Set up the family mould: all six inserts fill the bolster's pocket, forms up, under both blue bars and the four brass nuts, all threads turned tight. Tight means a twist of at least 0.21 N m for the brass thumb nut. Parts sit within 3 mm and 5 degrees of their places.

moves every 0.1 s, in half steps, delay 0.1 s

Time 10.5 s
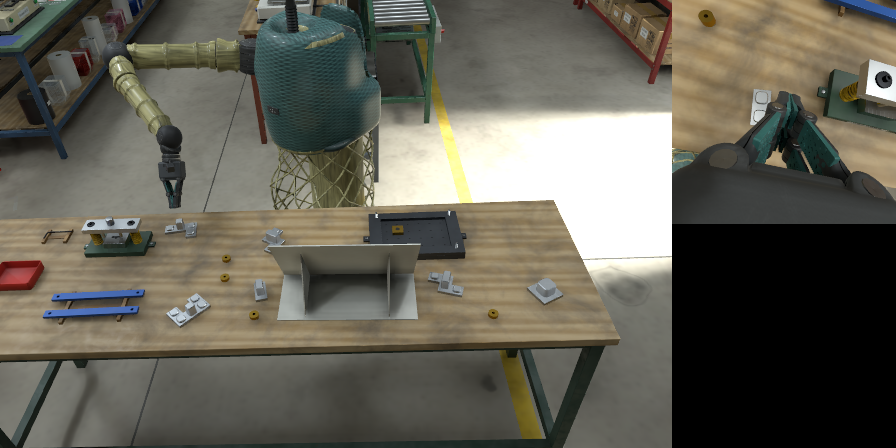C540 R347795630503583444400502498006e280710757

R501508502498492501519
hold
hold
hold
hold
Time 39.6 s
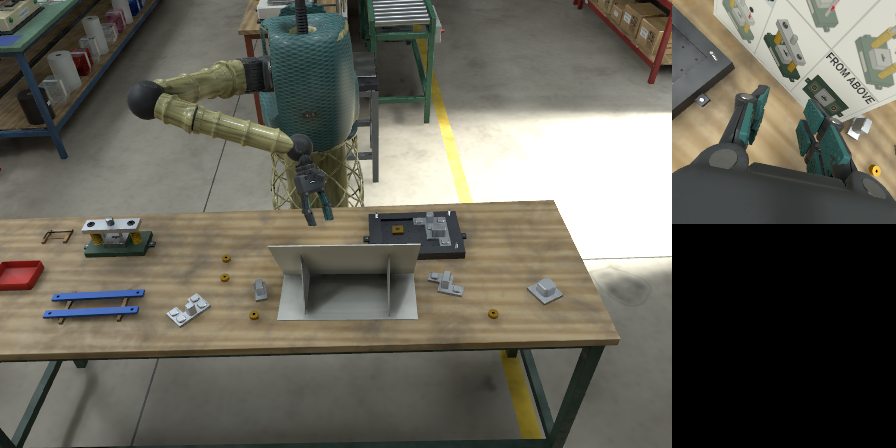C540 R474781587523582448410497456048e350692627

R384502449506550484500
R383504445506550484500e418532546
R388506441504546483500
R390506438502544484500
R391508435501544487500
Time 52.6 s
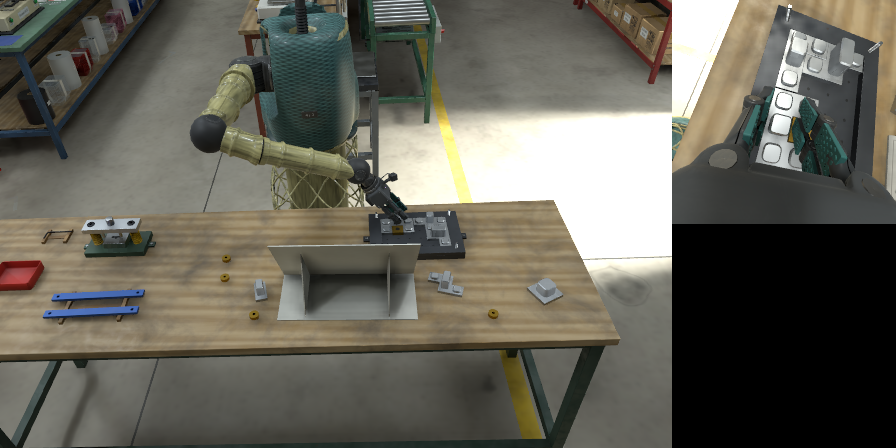C540 R543804621561579500500500400036e397712610

R472430482492518510500
R443430460482534516531
R419444441473548520500e474422519
R408460431470554520500
R422474438475544514500
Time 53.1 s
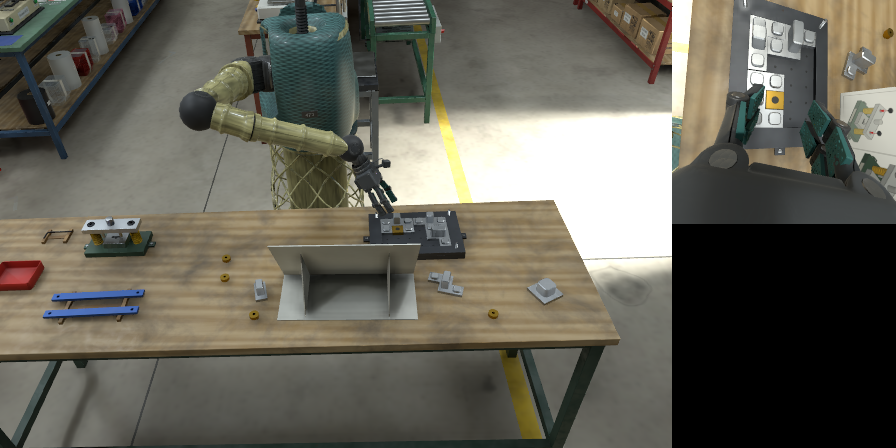C540 R527788610545584469469481407067e391693614

R442484454482528509500
R469494475489514505500
R489498490
hold
hold
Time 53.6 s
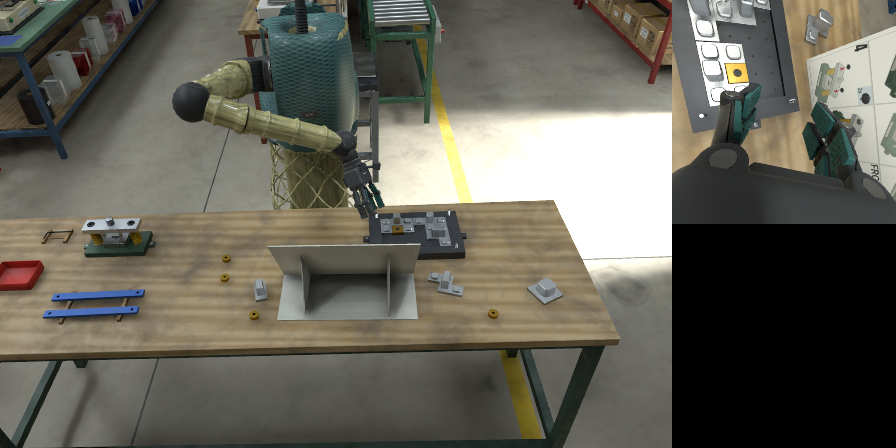C540 R519786603537582456458472413067e388689615

hold
hold
B500500503
B500500512
B500500525
R504502502 B500500539
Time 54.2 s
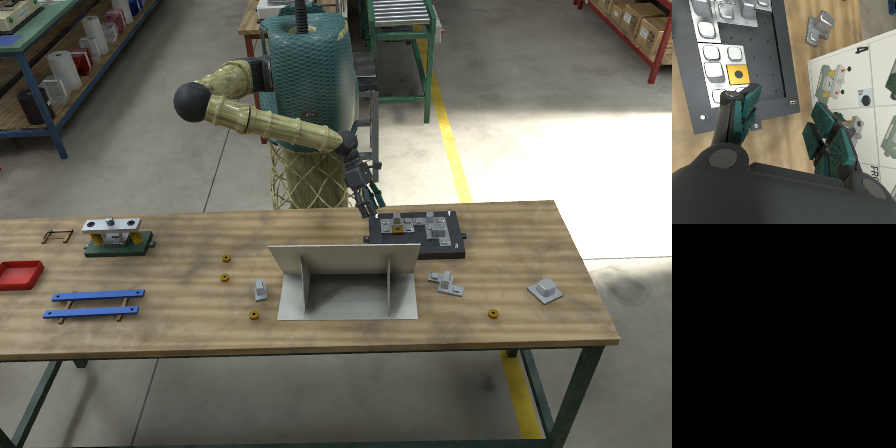C540 R521785604537582456460472413067e390689614

B500500551
R504500502 B500500560
B500500567
R503500501 B500500572
R503500501 B500500576
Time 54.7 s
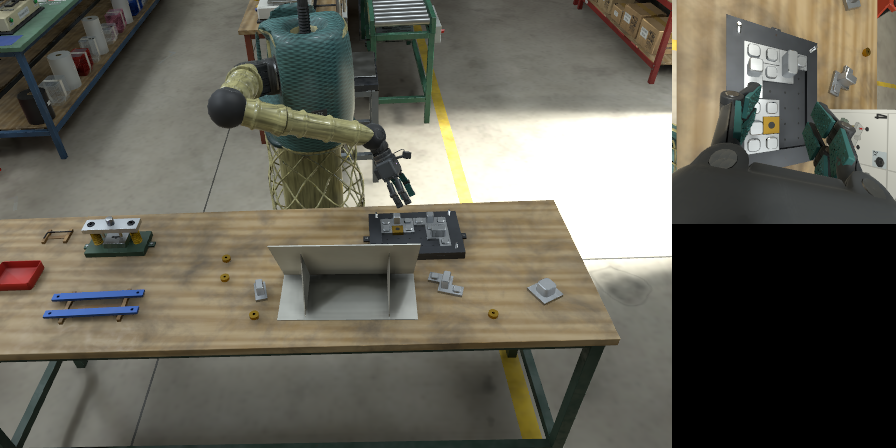C540 R551786619545582465477472407067e421689603

B500500577
B500500574
B500500570
B500500563
B500500553
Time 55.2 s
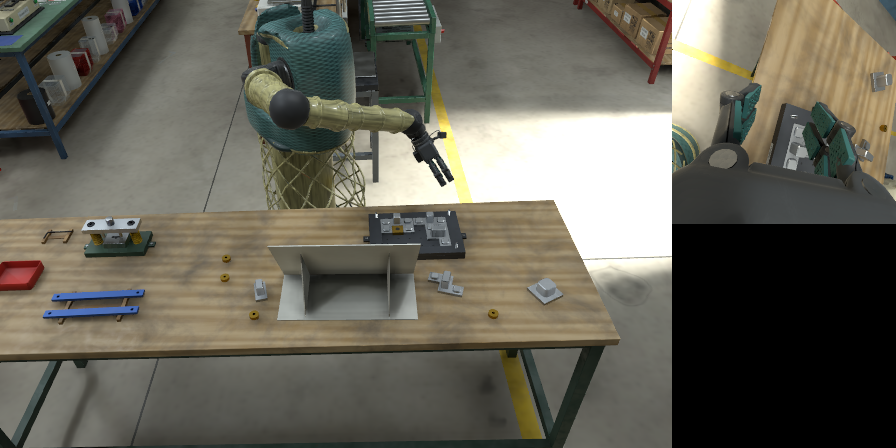C540 R586786649553582478504472404067e465689598

B500500542
R497498499 B500500530
R496498498 B500500517
B502500509
R498500497 B509500516
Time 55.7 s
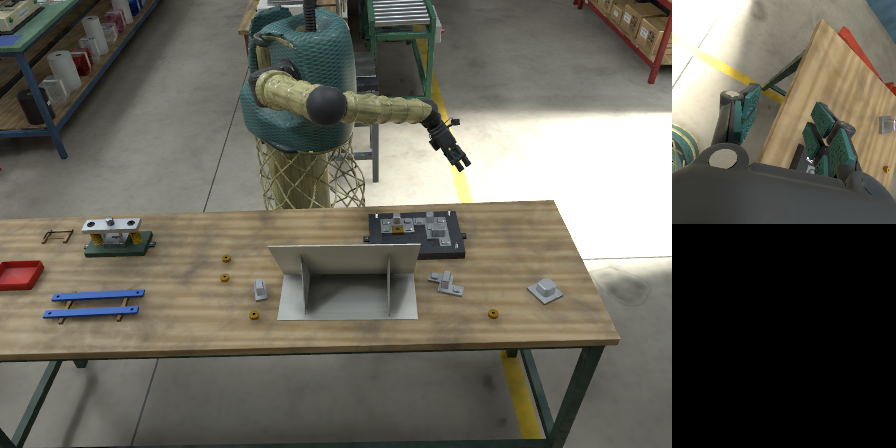C540 R600786668555582486517472406067e489689600

R502502499 B519501532
B527501548
R508506502 B532502557
R502500503 B536502564
B536502563
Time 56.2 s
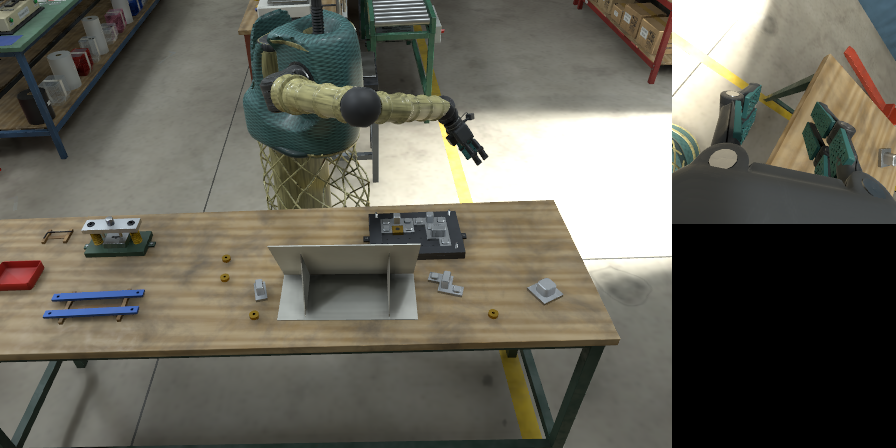C540 R620786680557582494530472409067e517689598

B533502559
B527501548
B518501532
R493494500500500500500 B509500516
R493496497
